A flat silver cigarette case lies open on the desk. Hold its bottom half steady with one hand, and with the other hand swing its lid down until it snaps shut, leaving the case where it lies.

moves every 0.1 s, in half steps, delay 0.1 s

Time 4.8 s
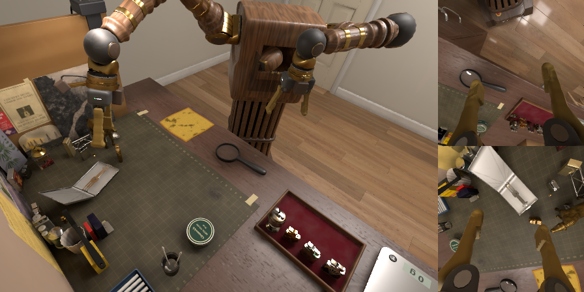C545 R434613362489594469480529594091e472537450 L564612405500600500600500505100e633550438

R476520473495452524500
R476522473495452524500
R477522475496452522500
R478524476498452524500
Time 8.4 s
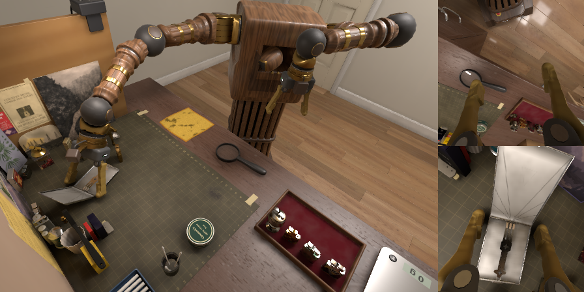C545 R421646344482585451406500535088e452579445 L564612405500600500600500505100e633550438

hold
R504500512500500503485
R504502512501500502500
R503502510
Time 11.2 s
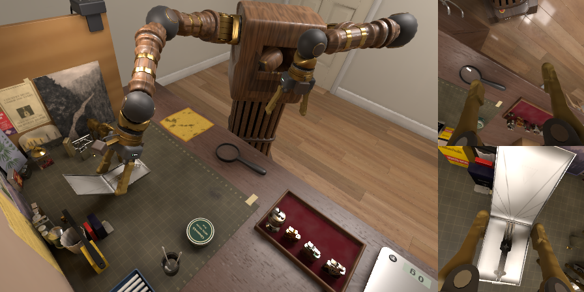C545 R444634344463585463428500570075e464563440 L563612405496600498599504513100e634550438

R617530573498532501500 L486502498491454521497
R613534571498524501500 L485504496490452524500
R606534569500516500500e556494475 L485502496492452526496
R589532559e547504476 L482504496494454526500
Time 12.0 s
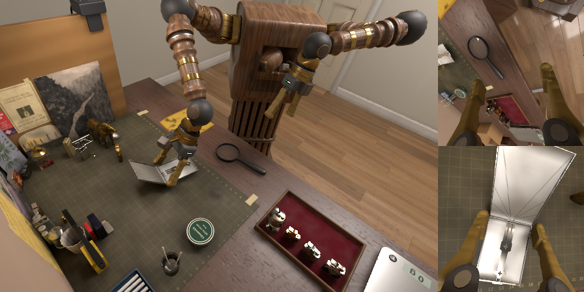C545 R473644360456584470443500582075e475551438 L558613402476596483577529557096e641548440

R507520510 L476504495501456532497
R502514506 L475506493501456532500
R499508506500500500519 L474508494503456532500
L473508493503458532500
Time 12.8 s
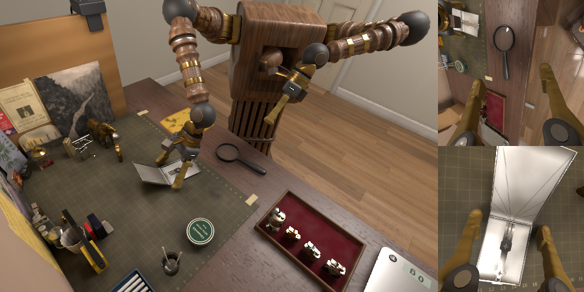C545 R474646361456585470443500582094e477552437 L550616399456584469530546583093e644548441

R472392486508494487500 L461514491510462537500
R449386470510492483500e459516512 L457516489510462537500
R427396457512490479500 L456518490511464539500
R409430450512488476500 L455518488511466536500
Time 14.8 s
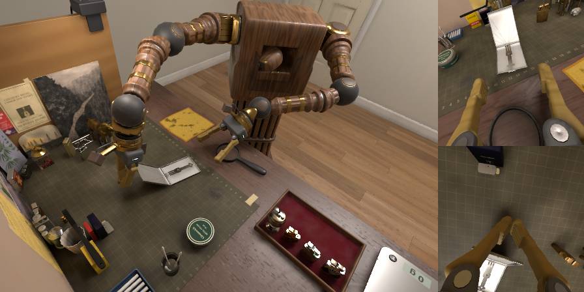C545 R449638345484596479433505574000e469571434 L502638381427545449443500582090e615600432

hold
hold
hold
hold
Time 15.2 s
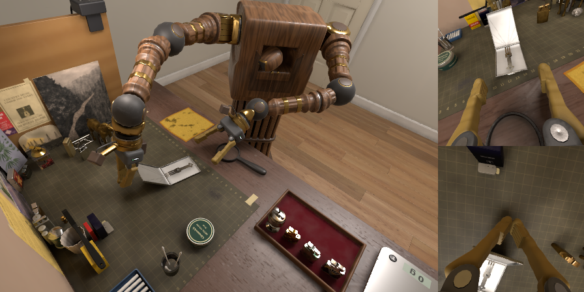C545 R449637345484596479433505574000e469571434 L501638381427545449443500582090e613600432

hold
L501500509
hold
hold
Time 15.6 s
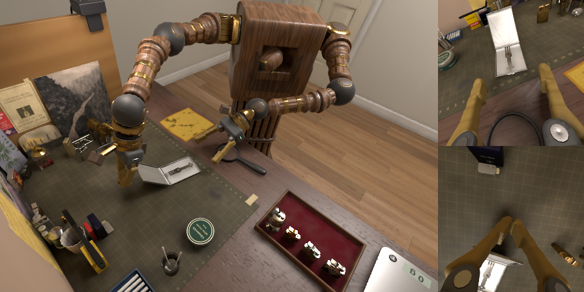C545 R449638345484596479433505574000e469571434 L501638381426545449443500582090e613600432

hold
L493508500502500499497
L481516491
L470526482
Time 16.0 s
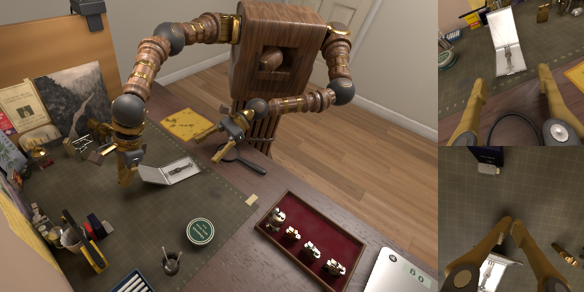C545 R449637345484596479433505574000e469571434 L500639381427545449443500582087e612600432

L465530479502500499500
L468530479
L474524484
L485522493500500497497
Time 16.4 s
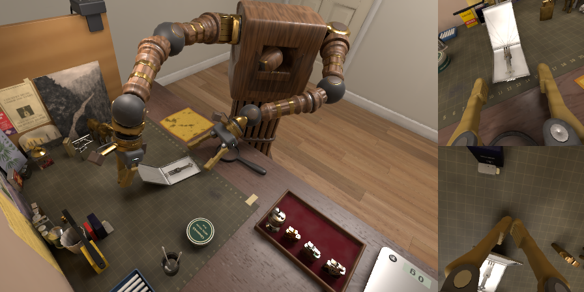C545 R449638345484596479433505574000e469571434 L495643376427546450443499582087e605600434

L494522502
L500518507
hold
L504508512
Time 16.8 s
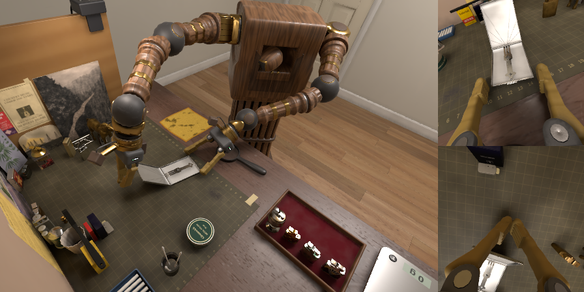C545 R449637345484596479433505574000e469571434 L493645374427546450443500582084e600601435

L504508512502500499490
hold
hold
hold
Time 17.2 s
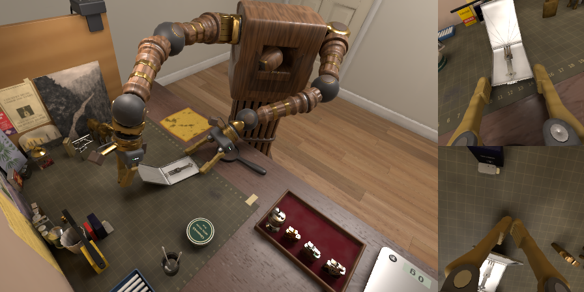C545 R449637345484596479433505574000e469571434 L493645374427546449443500582075e600601435

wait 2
R518486522
R536476529502500499500
R554460540505502496500
R565450549508502494500
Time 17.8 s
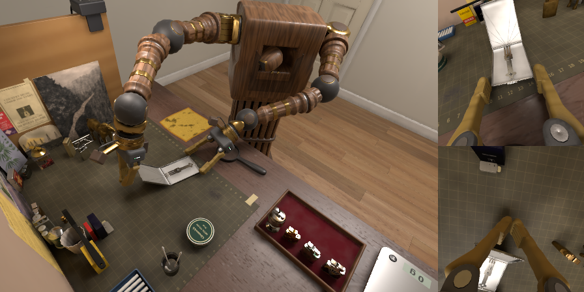C545 R451636346484596479433505574000e468569435 L493645374427546449443500582075e600601435

R573450556510504493500
R579458561511502492500e510474503
R586474564513504491500
R589488564515504489500
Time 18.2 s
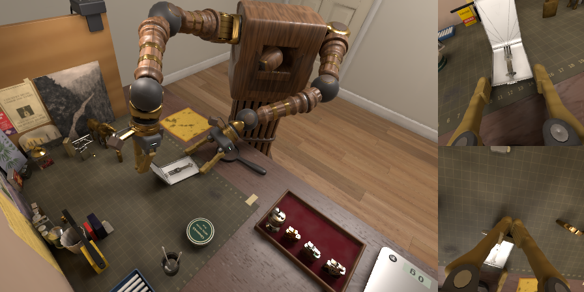C545 R462629353487598483434505575000e465559440 L493645374427546449443500582075e600601435

R589502564513504488500
R586514564515504487500
R582530562515504487500
R575544559516504488500
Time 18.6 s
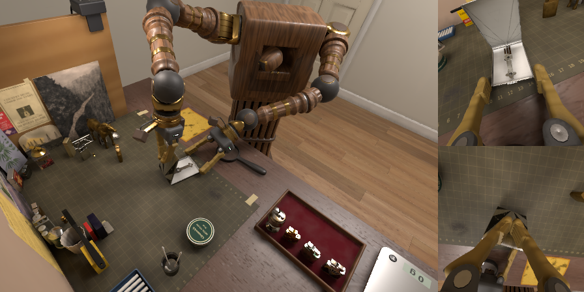C545 R476628362493599490436503577000e464554443 L493645374427546450443500582075e600601435

R564556550515502489500
R550562542513502491500
R537558530511502492500
R524550522509502491500
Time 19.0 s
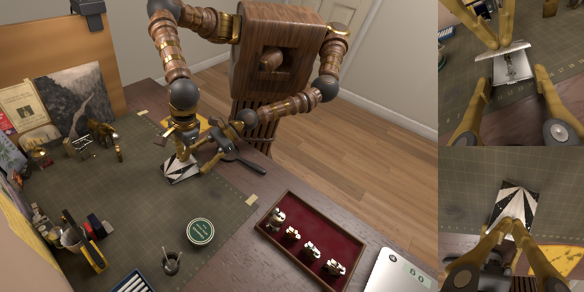C545 R486636369498600497437501578000e465555442 L493645374427546450443500582075e600601435

R516544515506502495500
R508540511504502495500e517552468
R506542508
R503548508503500498500
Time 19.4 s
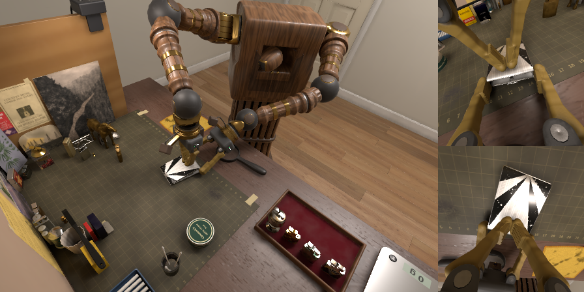C545 R489642371502600501438500579000e465558441 L493645374427546449443500582076e600601435

R501536504
R499524506
R499512506
R495498504
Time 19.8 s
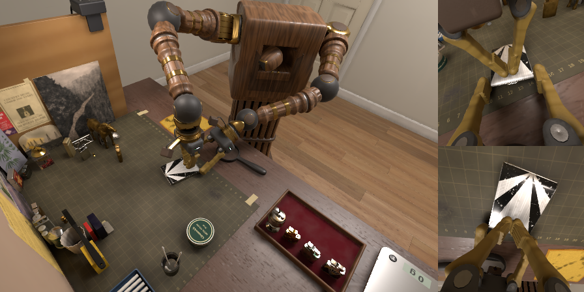C545 R490645372503600501438500579000e465560440 L493645374427546449443500582076e600601435

R485482496
R472468488
R471466487
hold
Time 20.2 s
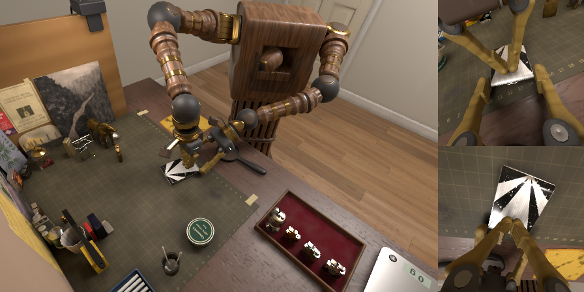C545 R489644371503600503438500579000e465560440 L493645374427546449443500582076e600601435

hold
hold
R498496504
hold
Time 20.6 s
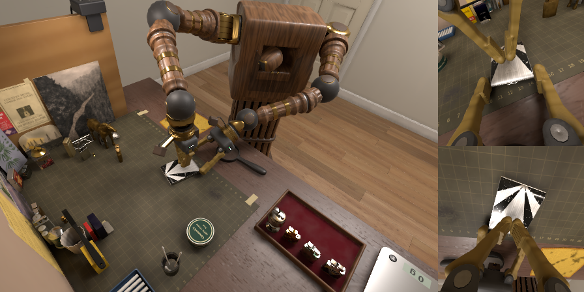C545 R486641369503600503438500579000e465560440 L493645374427546449443500582076e600601435

hold
hold
R498500504
hold
R497500502
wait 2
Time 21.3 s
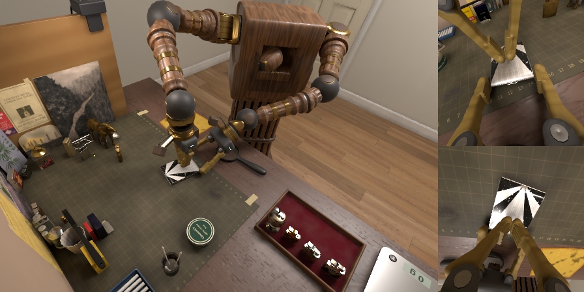C545 R486641369503600502438500579000e465560440 L493645374427546449443500582076e600601435

hold
R498494504496502505519 L502510513502500499514
R494490502491502514540 L503508515502500499517
R489488498483504525540 L514496519
R485488493478506531540 L535480524500500500509
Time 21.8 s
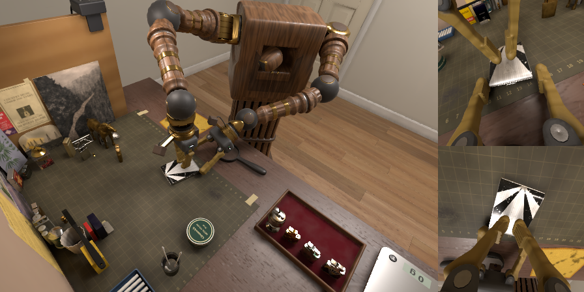C545 R486641369501600501439500579016e465559440 L493645375427546450443500582088e600601435

R483492490473506537540 L557454541
R480498490471506538534 L575436556500500500503
R480508492473506534500 L587426565500500500500
R485518496478506528500 L595428570e614478484
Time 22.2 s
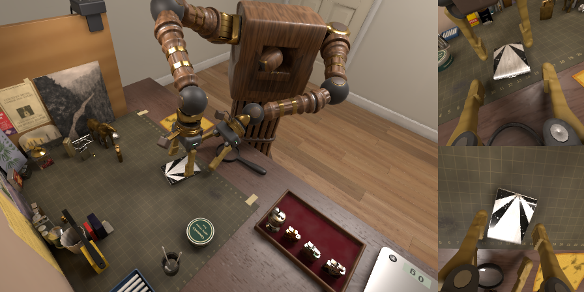C545 R483640367483598489441499581088e468552441 L499640379427546449443500582100e610600432

R490526500486504518500 L584438565
R494532502493502510497 L569452554
R497532502 L544470537
R498530504
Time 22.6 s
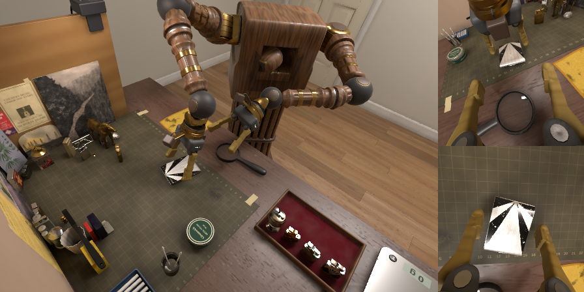C545 R482643366471594480443500582089e473550440 L513630388427546449443500582100e627597430

R501520504
L502500506500500500500
R501504504
R501504504500500500486
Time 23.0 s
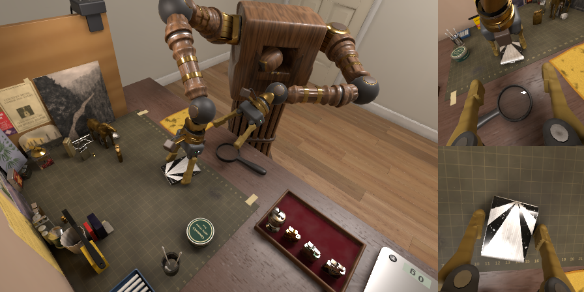C545 R481647366470593480443500582086e474552439 L516628390427546449443500582100e630596430

hold
hold
hold
R498504504
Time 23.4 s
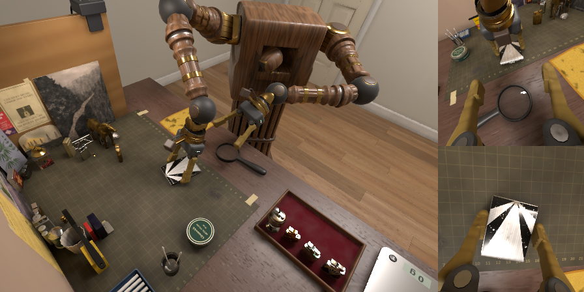C545 R482647366470593480443500582075e474552439 L516628390427546449443500582100e630596430

R495492504e504526485
R494478502500500500496e502520489
R490462500e500514493
R490446497
R490444497
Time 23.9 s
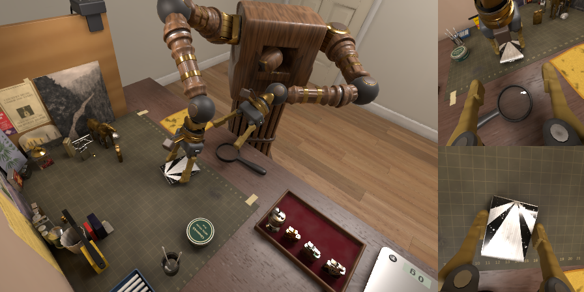C545 R481645366470593480443500582076e472551439 L516629390427546449443500582100e630596430

R492448499
R493464500
hold
R498490504
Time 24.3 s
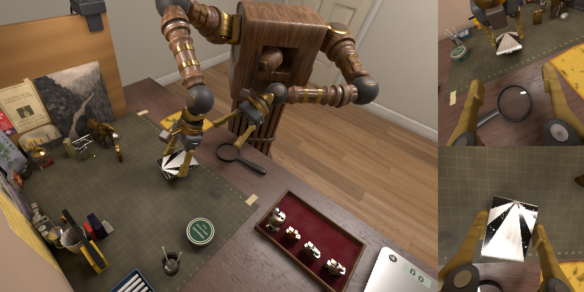C545 R480637365471593480443500582076e471549442 L516629390427546449443500582100e630596430

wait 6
R499496506
hold
hold
R485498496500494500500
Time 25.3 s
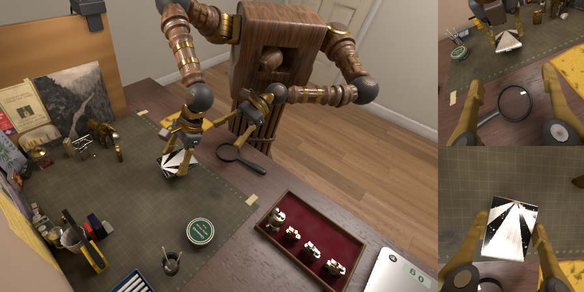C545 R479636365470593480443500582076e471548442 L516629390427546449443500582100e630596430

R468498486500490500500
R443498469502482499500
R422498457502474499500
R403498444502466499500
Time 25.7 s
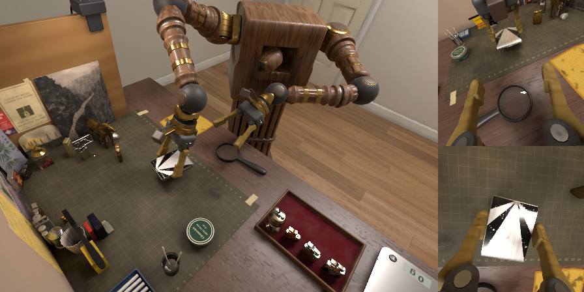C545 R474637362472594479439500579076e469550442 L516629390427546449443500582100e630596430

R389496439500460500500
R379496439499456498500
R374498445497452500500
R369504462497450500500
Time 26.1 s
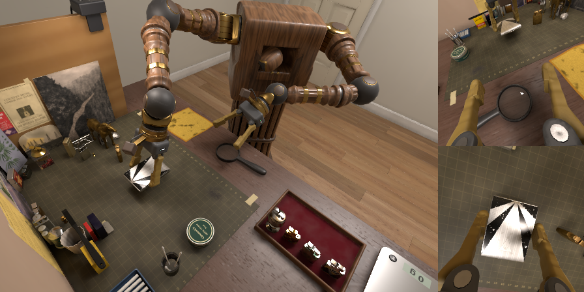C545 R458637351478594475423500564076e464558441 L516629390427546449443500582100e630596430

R367510483497450502500
R370520508497456502500
R381526530497462502500e481592494
R402532542497474502500e475586503
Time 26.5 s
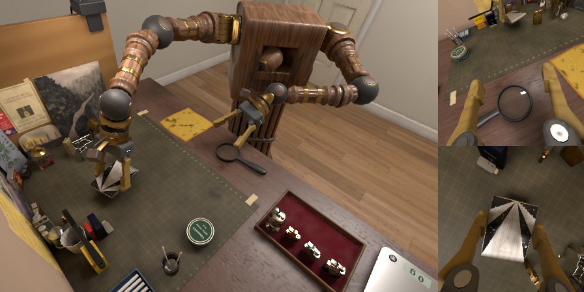C545 R438639347486594469410500543076e459570441 L516629390427546449443500582100e630596430

R424530545e474586509
R449528539498494501500e488578504
R471522531e501564492
R486520522e519552482 Le497498500
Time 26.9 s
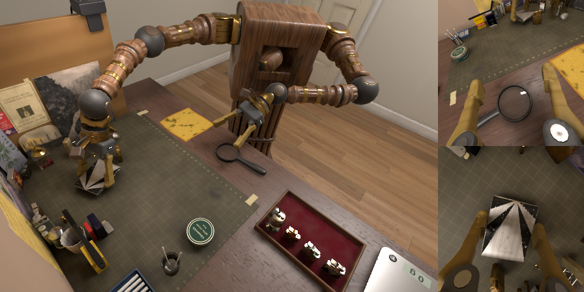C545 R425644352488594467406500534076e451580446 L516629390427546449443500582100e630596430

R499518516e527540473
R504512512e532532472 L501498504
hold
hold
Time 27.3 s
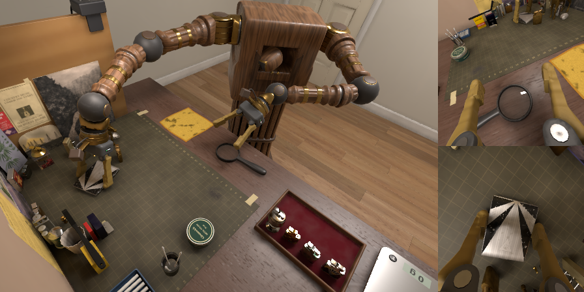C545 R424647353488594467406500535076e449585447 L516628390427546449443500582100e630596430

hold
hold
R504502509500500500514
hold
hold
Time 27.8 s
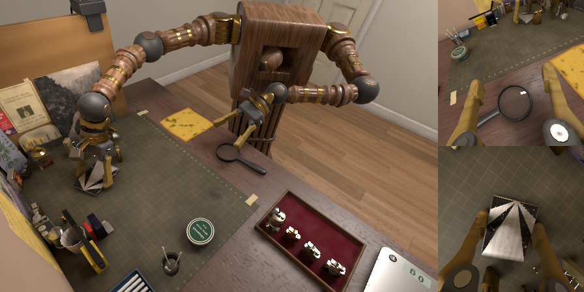C545 R424647353488594467406500535076e449585447 L516628390427546449443500582100e630596430

hold
R504496509
R506480508
R510456507498500501507
R527422503
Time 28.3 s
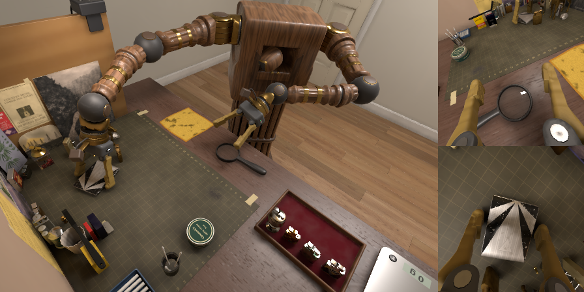C545 R424647353488594467406500535090e449585447 L516628390427546449443500582100e630596430

R544396500498500501510
R565390495500500500500
R581396493
R583416492
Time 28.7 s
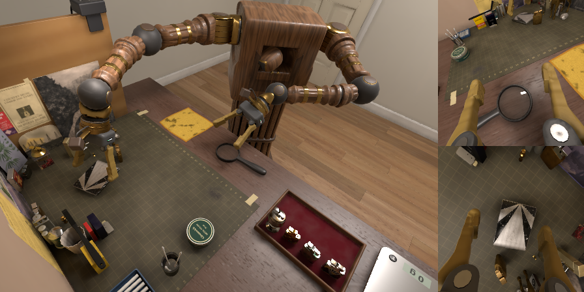C545 R429634352488593466406500535100e449578448 L516628390427546449443500582100e630596430

R574438493
R549462499
R527480503
hold
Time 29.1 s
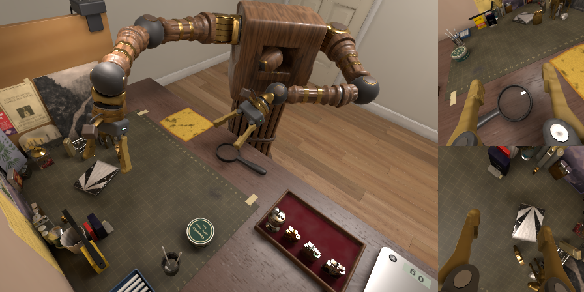C545 R440623349488594467406500535100e451572447 L516628390427546449443500582100e630596430

hold
hold
hold
hold
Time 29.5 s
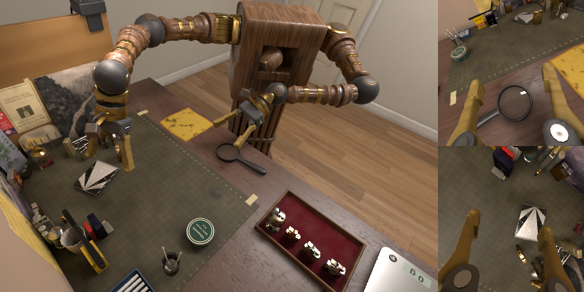C545 R441622349488594467406500534100e452572446 L516628390427546449443500582100e630596430

hold
hold
hold
hold
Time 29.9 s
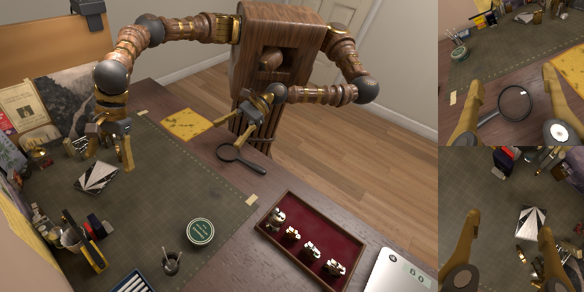C545 R441622349488594467406500534100e452572446 L516628390427546449443500582100e630596430

hold
hold
hold
hold
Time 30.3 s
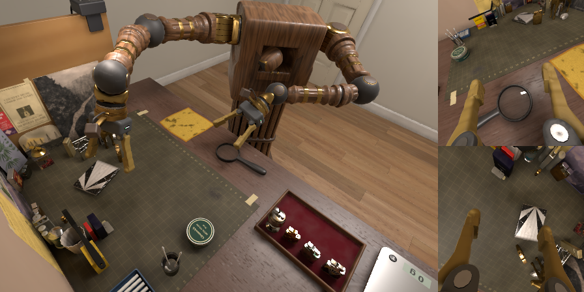C545 R441622349488594467406500534100e452572446 L516628390427546449443500582100e630596430

done
